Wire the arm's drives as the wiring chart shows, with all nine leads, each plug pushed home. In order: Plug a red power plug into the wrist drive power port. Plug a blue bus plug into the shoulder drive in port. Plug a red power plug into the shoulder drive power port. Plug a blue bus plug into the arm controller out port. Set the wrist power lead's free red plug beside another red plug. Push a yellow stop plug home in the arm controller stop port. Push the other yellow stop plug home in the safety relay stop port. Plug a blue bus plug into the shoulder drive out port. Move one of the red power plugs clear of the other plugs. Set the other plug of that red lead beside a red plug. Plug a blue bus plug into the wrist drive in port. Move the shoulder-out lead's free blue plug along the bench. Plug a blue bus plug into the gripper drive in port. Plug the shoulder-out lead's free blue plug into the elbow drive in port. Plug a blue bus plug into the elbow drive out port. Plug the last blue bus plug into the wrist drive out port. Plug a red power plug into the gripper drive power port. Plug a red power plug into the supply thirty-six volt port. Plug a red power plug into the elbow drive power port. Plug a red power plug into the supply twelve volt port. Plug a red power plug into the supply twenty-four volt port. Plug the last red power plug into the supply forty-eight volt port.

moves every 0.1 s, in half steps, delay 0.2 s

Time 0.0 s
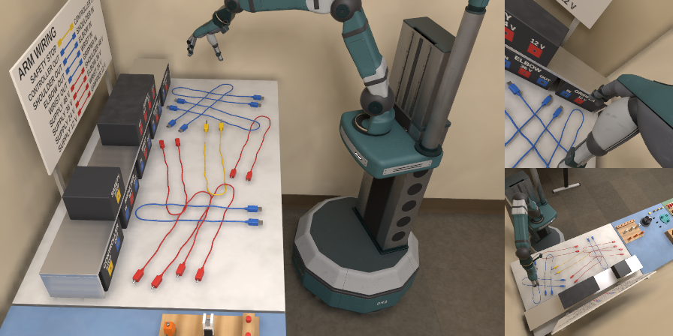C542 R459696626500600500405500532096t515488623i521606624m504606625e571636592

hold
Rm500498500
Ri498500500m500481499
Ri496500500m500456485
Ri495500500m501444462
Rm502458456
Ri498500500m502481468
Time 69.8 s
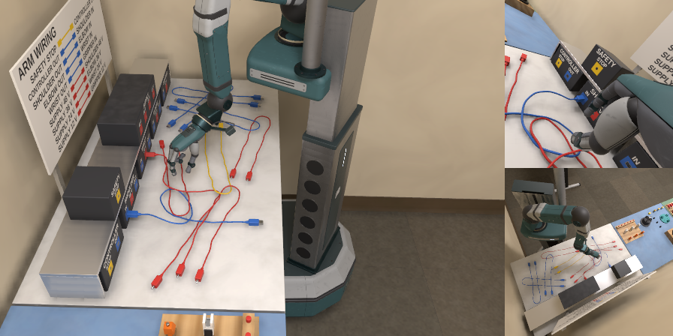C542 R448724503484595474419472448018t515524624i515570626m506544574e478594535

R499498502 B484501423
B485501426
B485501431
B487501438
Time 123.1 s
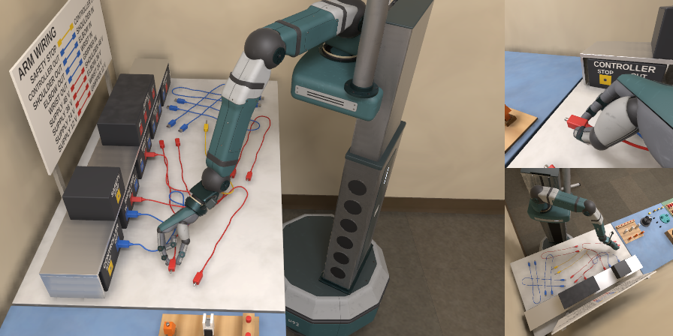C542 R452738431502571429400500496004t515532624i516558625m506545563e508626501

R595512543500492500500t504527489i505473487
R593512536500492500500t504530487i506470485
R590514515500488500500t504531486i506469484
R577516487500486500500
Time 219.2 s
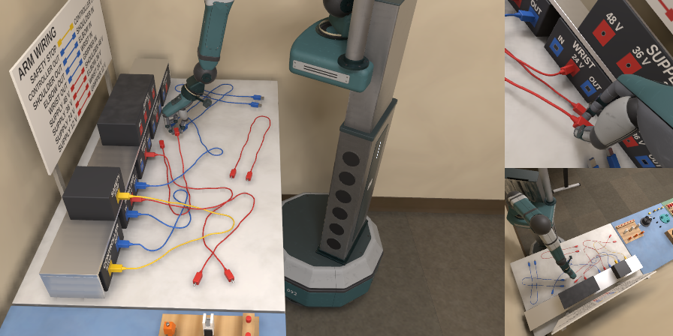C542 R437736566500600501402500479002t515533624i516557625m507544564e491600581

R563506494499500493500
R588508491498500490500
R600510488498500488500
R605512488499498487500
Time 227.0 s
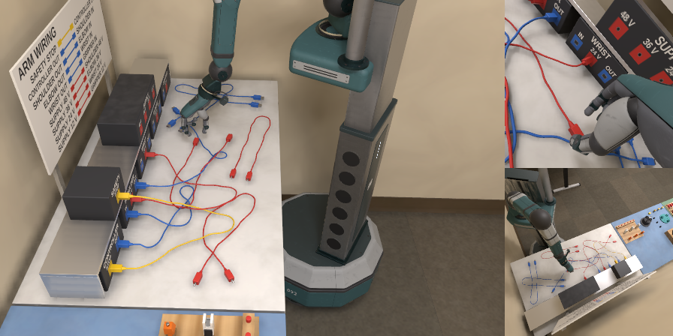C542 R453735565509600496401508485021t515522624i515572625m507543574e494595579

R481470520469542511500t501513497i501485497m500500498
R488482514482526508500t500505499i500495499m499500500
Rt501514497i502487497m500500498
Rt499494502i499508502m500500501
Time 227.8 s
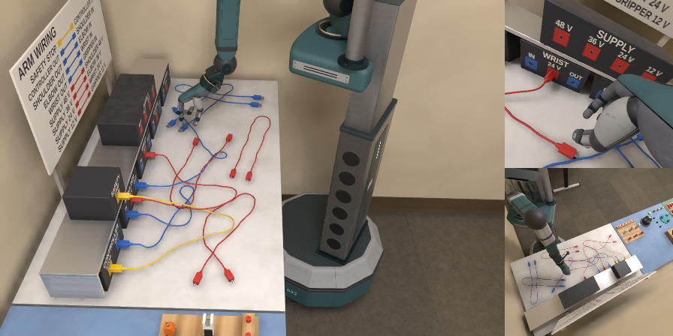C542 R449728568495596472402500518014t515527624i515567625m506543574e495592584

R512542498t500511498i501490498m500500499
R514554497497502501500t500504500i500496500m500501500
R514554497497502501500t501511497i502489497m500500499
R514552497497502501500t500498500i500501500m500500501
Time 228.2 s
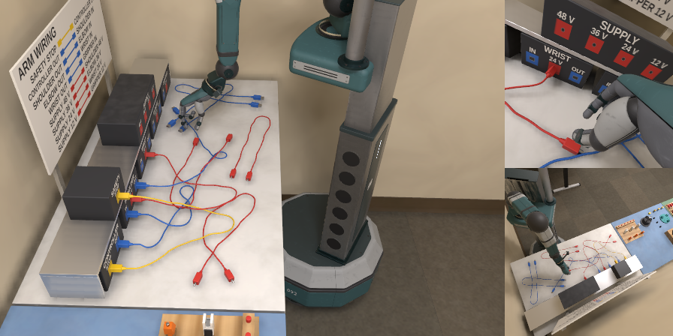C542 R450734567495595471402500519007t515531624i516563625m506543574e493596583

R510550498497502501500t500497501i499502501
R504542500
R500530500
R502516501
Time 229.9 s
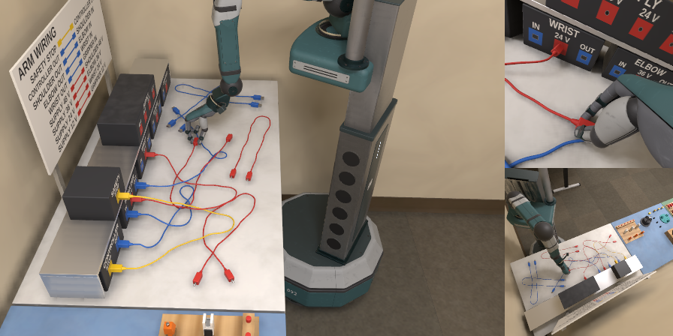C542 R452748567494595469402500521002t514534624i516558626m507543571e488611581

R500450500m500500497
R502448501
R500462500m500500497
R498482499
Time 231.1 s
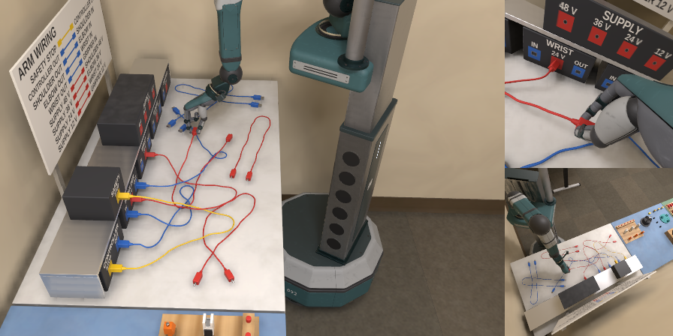C542 R452736567493595469402500520002t515534624i516558626m507545563e492600582

R524508417492482520500
R526508407489480521500
R528510403488480523500
R528510401486480522500
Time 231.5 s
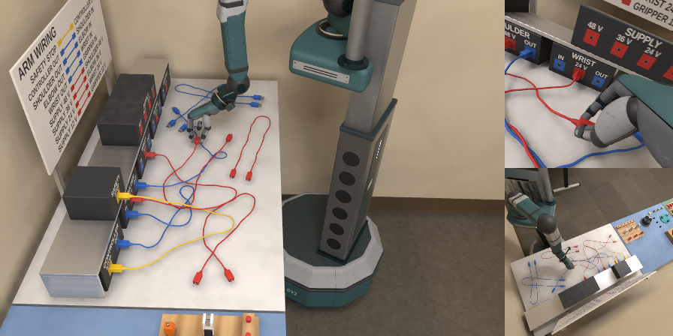C542 R456737553486592464401489510002t515534624i516558626m507545563e492604574

R528508401484480522500
R531508400484480522500
R530510402483480521500
R537514427483484519500
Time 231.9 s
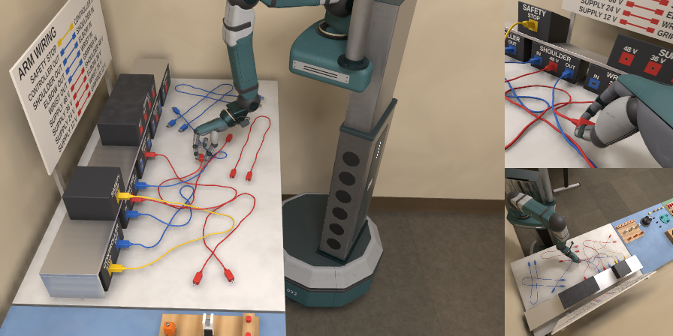C542 R461739532478585452403474498002t515534624i516558626m507545563e494614560

R549516481488492514500t506532485
R554518531491500507500
R547520554495506502500
R534520553497508501500
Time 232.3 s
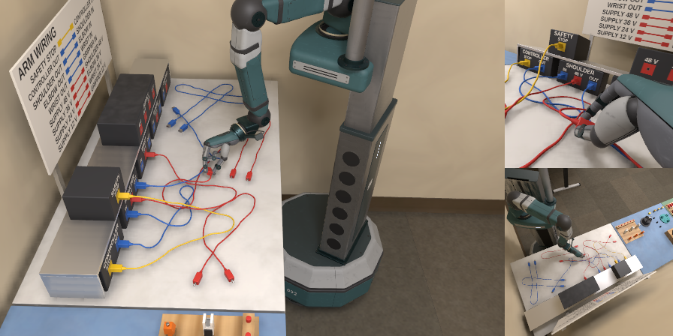C542 R470742522473577442408462492002t515534624i516558626m507545563e498625550

R521522539
R512520522500504500500
R506512511
hold
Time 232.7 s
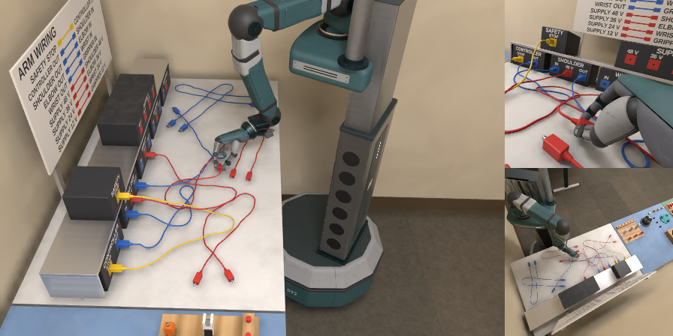C542 R476746532470576442408461497002t516534624i516558626m507545563e496633553

hold
hold
Rt504527489i505473488
Rt501511497i501489497
Rt500499500i500501500
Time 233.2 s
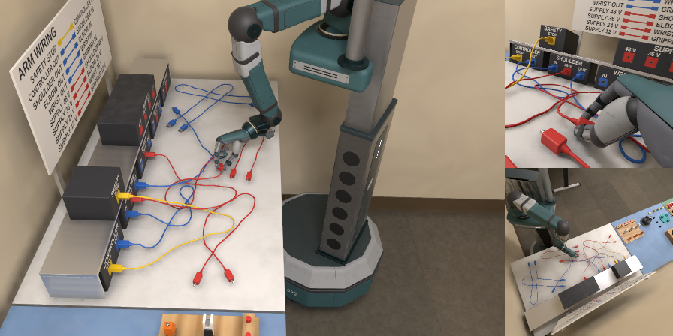C542 R477747533470576442408461498002t516534624i516558626m507545563e496635553

Rt500497500i500502500
Rt500495500i500504499
Rt500489500i500510499m500499504
Rt500488500i500510499
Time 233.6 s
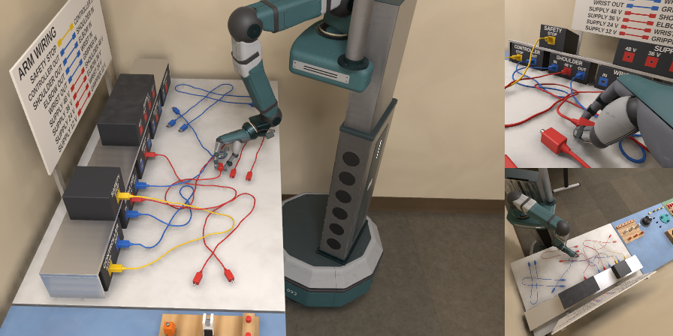C542 R477747533470576442408462498006t516532624i516562626m507545563e496635553

Rt499489500i500506500m500498505
Rt498490500i500501500m499500506
Rm499500506
R500500500t497492501m500501505
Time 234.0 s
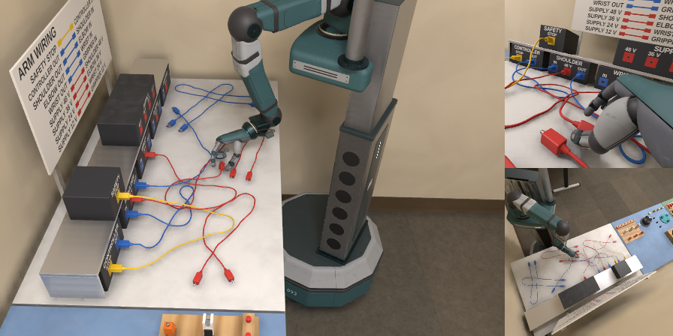C542 R476747533470576442408462498016t517526624i515571625m507543568e496635553

R500484500m500500502
R502466501t497494501m500500502
R500452500t499501500m500500501
R500448500t500505500
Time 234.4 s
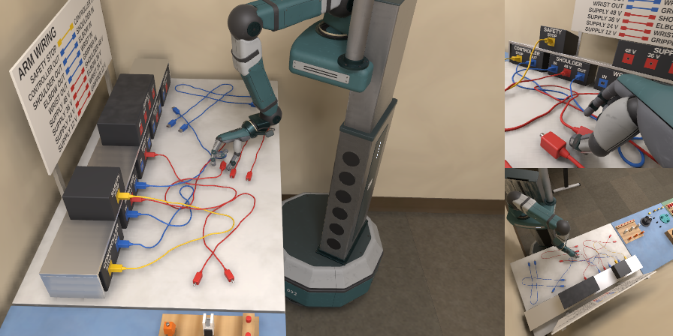C542 R476744533470576442408462498023t515519624i516570625m506543573e496633553

R498454499502500501500
R498462499t501504500
R498478499
hold
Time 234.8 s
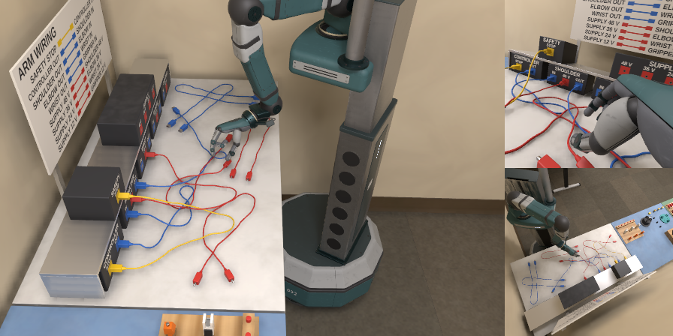C542 R476734533470577443408462497019t515523624i516570625m506543574e496623554

R500498500
hold
R498500504t500494500i499505500
R484500524503506503500t500482500i499517500
R467498549505512504500i500517500
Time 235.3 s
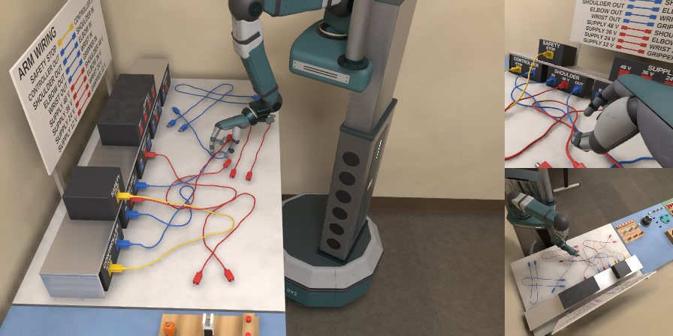C542 R476732533470576443408461497018t515524624i516570625m506543574e496620554

R452498573507518505500i500512500
R444498587510522506500t500495500
R442498593510522506500
R442498593511522505500
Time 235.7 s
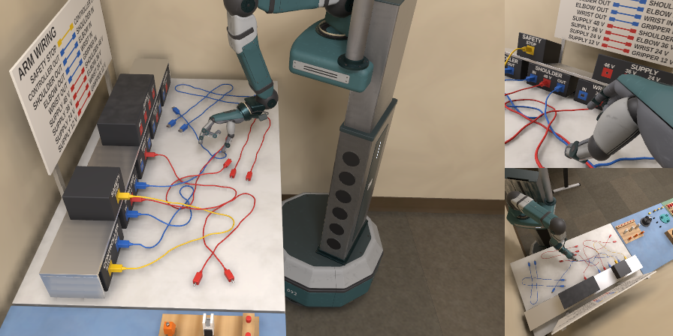C542 R468732544462578450409459505044t515507624i515587626m506543574e493620561

R439498594511522505500
R439496594511520505500
R441496594512520503500
R441498594512520503500
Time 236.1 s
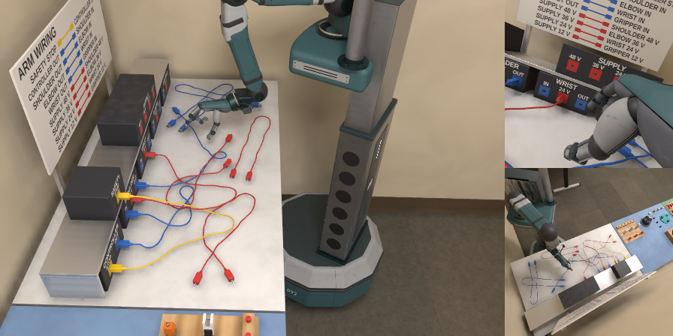C542 R455732563452579462412454515045t515506624i515588626m506543574e488618576

R438498596512518503500
R441498594512518503500
R442496591513516501500
R447496586513514501500
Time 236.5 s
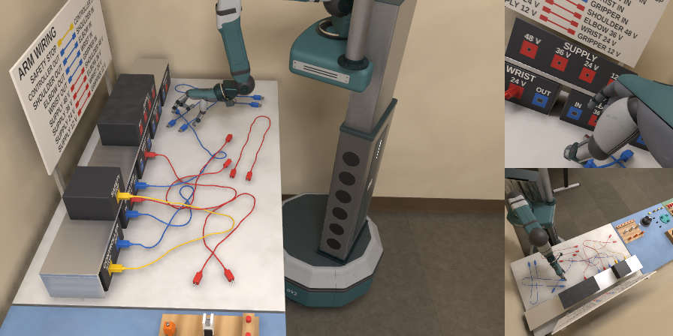C542 R441731583446581476416451523045t515506624i515588626m506543574e485616590

R456498573510512502500
R465498557506508500500
R479498535504506500500
hold
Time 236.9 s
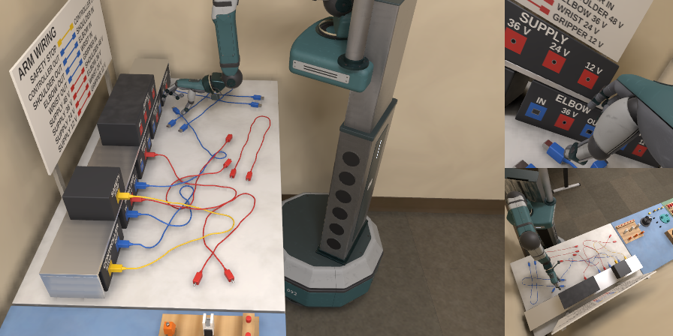C542 R430731599444581487419448527045t515506624i515588626m506543574e485615601

R500500504
hold
hold
hold
R502510494514494504500
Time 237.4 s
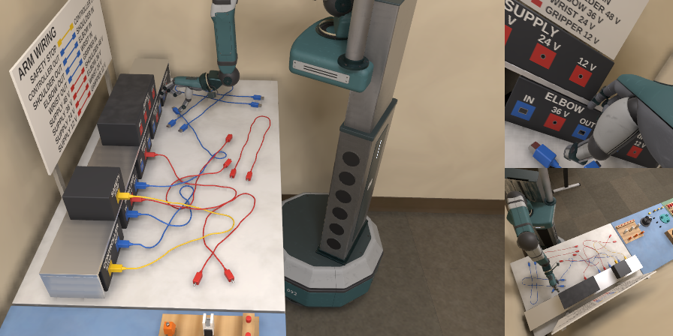C542 R429731602443582489419448527045t515506624i515588626m506543574e486615604

R503520488526488506500
R502524486532486507500
R502526486531486509500
R502538490521490507500
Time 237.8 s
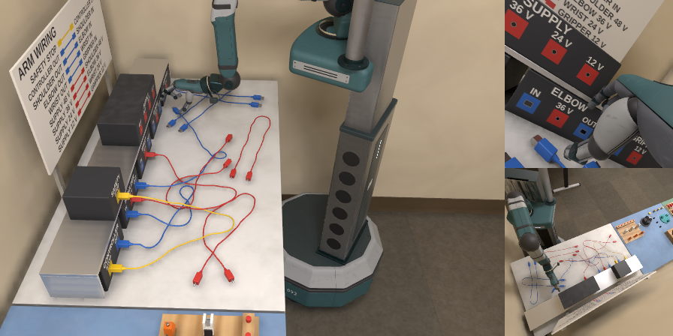C542 R429734601441581495420443516045t515506624i515588626m506543574e485618603

R505546498510496502500
R513534516504502502500
R524516536502508501500
R529506545500510500500
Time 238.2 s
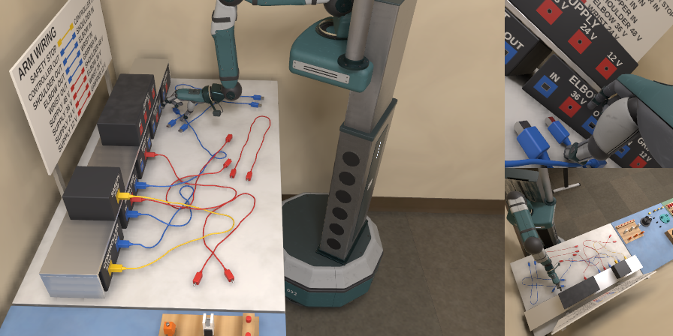C542 R429742600439579503421439504045t515506624i515588626m506543574e484628601

R530502547498510499500t499497500
R529502549500512500500t498496500
R529502549500512500500t498495500
R531502550500512500500t498495500
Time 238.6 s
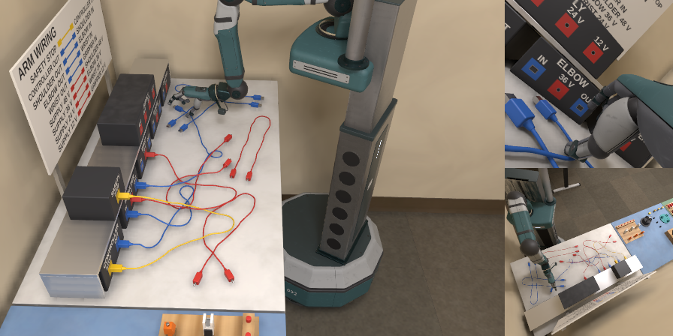C542 R435742610439579507422438510042t516509625i515588626m506543574e484630607

R529500549500512500500t497493499
R522488535
R511476520500504500500t497493499
R505480509t499498500
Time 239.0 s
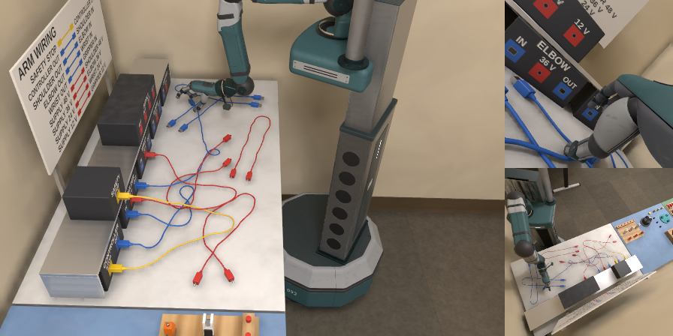C542 R441742620440579512423438516044t516507625i515588626m506543574e485630614

R501492503t501502500
hold
Rt501503500
hold
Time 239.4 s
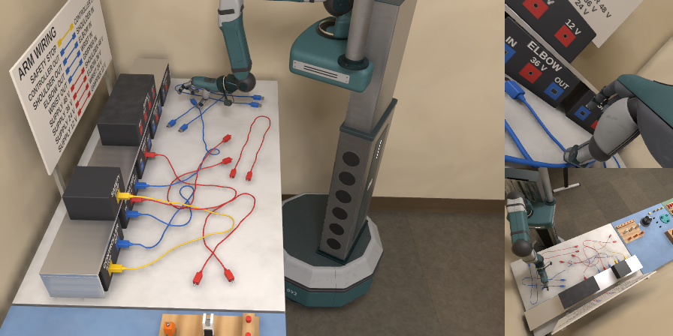C542 R442739621440579513423438517047t514503624i515588626m506543574e486627615

R504498495501498498500t500508501i500494500
R515492469500494494500t500513500i500489500
R527484440501486487500i500489500
R537478418501482483500t500509500i500489500
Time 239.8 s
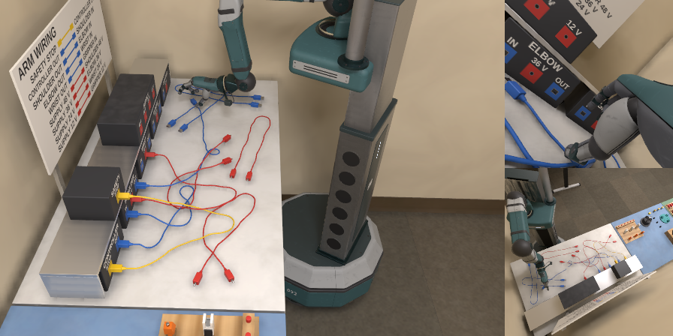C542 R443739620440579513422439516041t515509625i515585626m506543574e486627615

R543478407501478481500t500509500i500494500
R545476404503476482500i500494500
R544476401504474480500t500502500i500496500
R544476399504472480500
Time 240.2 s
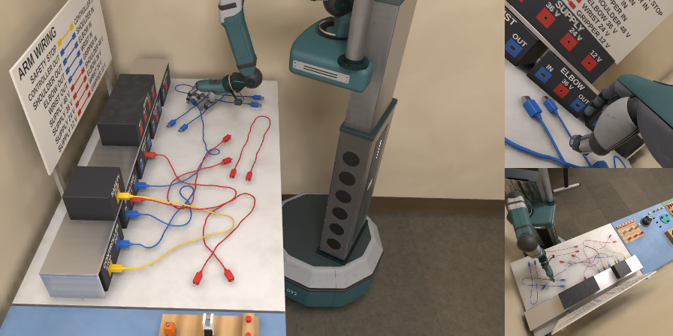C542 R451734603449586506414449504022t515521624i515573626m506543574e485618605

R544476399504472480500t501507498i501490498m500500498
R544476399504470480500t500501500i500498500m500501500
R544478399506470481500t500501500i500501500m500500501
R541478402507470483500m500500501
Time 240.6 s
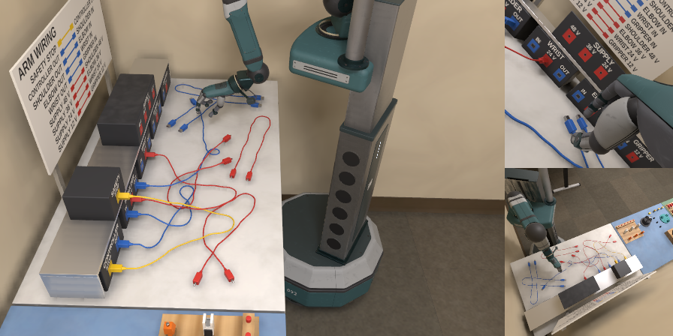C542 R461729582461592500409462484014t515525624i516566625m506543573e488607590

R539478408507470483500
R532482423505476487500
R526486439505482489500
R515492465502490494500
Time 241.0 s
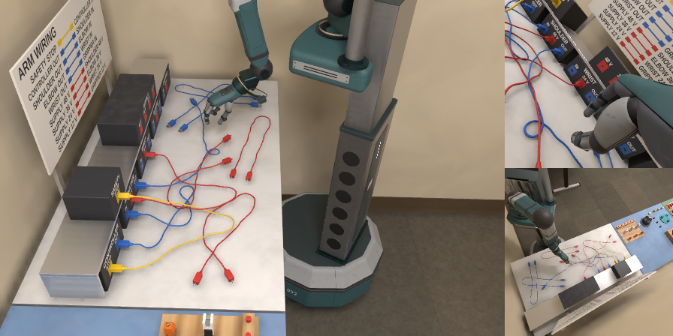C542 R471725563473596499411474463017t515525624i515569625m506544574e495595576

hold
hold
hold
hold
hold
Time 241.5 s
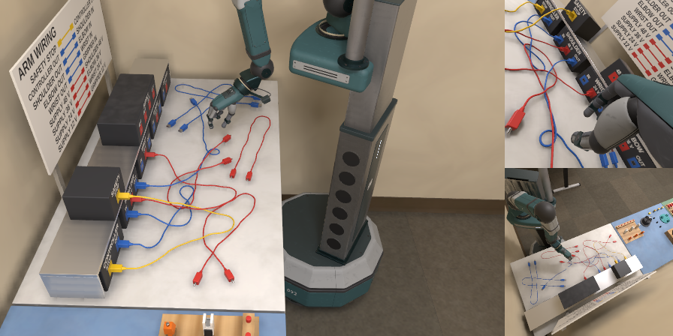C542 R473724557476597498413477457017t515525624i515569625m506544574e499591570

R501502498500500500500
hold
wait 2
B500500497
B500500490
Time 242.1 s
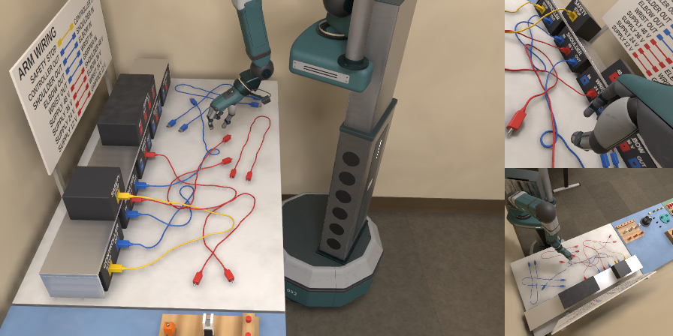C542 R473724557476597498413477457017t515525624i515569625m506544574e499591570

B500500479
R499500502 B500500469
B500500459
B500500450
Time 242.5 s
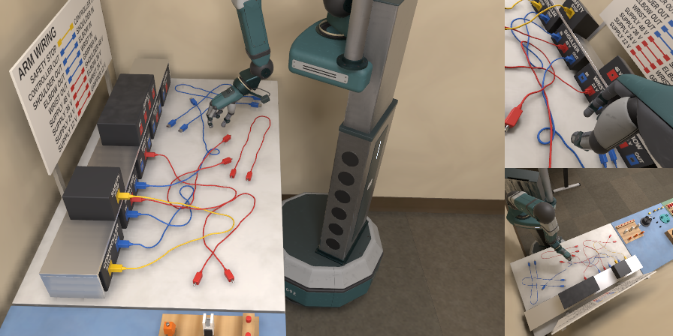C542 R473724560476597499412477459017t515525624i515569625m506544574e498591572

B500500443
R499498502 B500500436
B500500430
R502500502 B500500425
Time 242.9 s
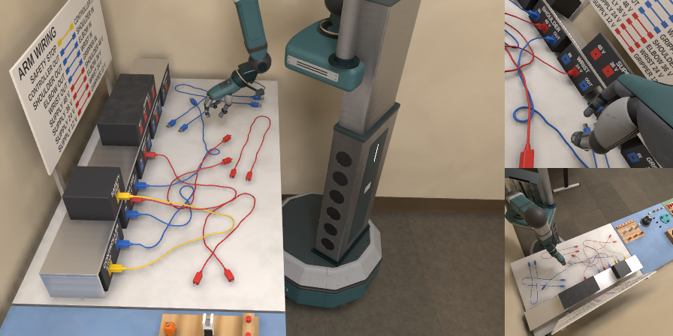C542 R469724576476597502407477472017t515525624i515569625m506544574e497591584

B500500421
B500500419
B500500418
B500500419
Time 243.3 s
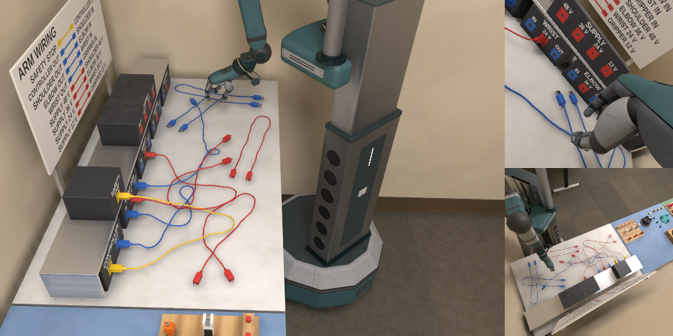C542 R469724601477597508403478493017t515525624i515569625m506544574e498591603

B500500420
B500500422
B500500427
B500500434
